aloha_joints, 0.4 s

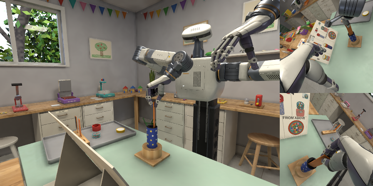R joints 109 -3 -104 84 82 -109 138, 536 30 249, 8 -5 -100, 54 -84 9, 0, tips 15 40 123, 24 52 125, 6 51 125, -10 43 56, -22 42 51. L joints 89 66 -50 98 105 -93 -12, 498 322 403, 0 0 -100, -66 75 0, 96, tips 15 12 123, 21 -106 124, 4 -106 125, -13 -107 122, -28 -104 102. Torso joints 666. Base. Camera 1016 450 389, -68 -72 -14, -73 69 -2
[1.550, 1.156, -0.869, 1.707, 1.825, -1.615, -0.207, 1.00, 0.015, 0.012, 0.123, 0.021, -0.106, 0.124, 0.004, -0.106, 0.125, -0.013, -0.107, 0.122, -0.028, -0.104, 0.102, 1.907, -0.045, -1.815, 1.473, 1.436, -1.898, 2.414, 0.00, 0.015, 0.040, 0.123, 0.024, 0.052, 0.125, 0.006, 0.051, 0.125, -0.010, 0.043, 0.056, -0.022, 0.042, 0.051, 0.666, 0.000, 0.000, 0.000]

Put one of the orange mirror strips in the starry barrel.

[1.551, 1.154, -0.870, 1.704, 1.825, -1.616, -0.207, 1.00, 0.015, 0.012, 0.123, 0.021, -0.106, 0.124, 0.004, -0.106, 0.125, -0.013, -0.107, 0.122, -0.028, -0.104, 0.102, 1.810, -0.056, -1.778, 1.432, 1.351, -1.946, 2.385, 0.00, 0.019, 0.076, 0.103, 0.019, 0.034, 0.116, 0.004, 0.031, 0.112, -0.010, 0.043, 0.056, -0.022, 0.042, 0.051, 0.666, 0.000, 0.000, 0.000]
